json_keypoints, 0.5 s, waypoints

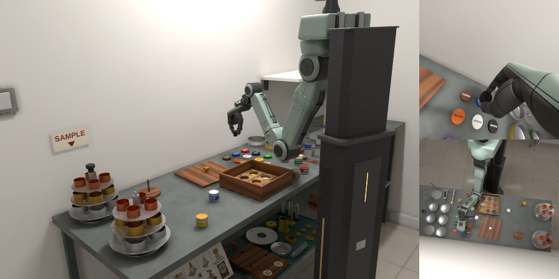R 611 58 167, 2 -1 -100, 99 13 2, 15, tips 19 32 148, 20 78 150, 8 54 76, -13 52 67. Camera -949 967 657, 86 -42 -28, -44 -89 -4
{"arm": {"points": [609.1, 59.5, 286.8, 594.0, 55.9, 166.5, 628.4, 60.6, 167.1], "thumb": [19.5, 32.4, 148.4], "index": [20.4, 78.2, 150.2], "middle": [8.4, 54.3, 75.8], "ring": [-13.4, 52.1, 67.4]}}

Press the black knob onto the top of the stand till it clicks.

{"arm": {"points": [541.9, 244.2, 293.9, 533.1, 239.3, 173.9, 551.1, 248.9, 173.9], "thumb": [20.8, 47.3, 144.5], "index": [22.6, 62.7, 145.5], "middle": [8.4, 53.5, 76.5], "ring": [-13.4, 52.2, 67.4]}}
